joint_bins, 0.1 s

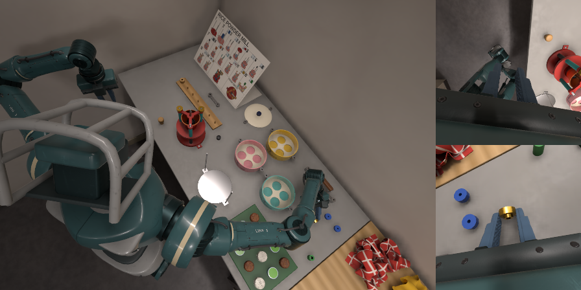R joints 61 61 -82 56 -126 99 -47, 369 -642 24, -50 -50 -70, -70 71 0, 26. L joints 118 72 -86 128 117 -108 -74, 302 281 311, 0 0 -100, 71 -70 0, 25. Torso joints 386. Base. Camera 9 -249 1020, 42 13 -90, 46 -88 9

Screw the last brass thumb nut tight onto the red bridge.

127 127 128 126 128 127 128 0 128 128 128 128 128 128 128 58 128 128 128 128
